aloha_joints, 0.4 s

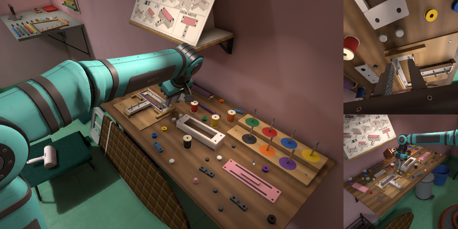R joints -11 3 101 23 72 -81, 678 202 79, 3 39 -92, -100 8 0, 28. Camera 214 -334 588, 51 59 -63, 74 -67 -3
[-0.187, 0.051, 1.754, 0.405, 1.254, -1.418, 0.25]

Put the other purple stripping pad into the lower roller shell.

[0.028, 0.171, 1.700, 0.694, 1.313, -1.726, 0.25]
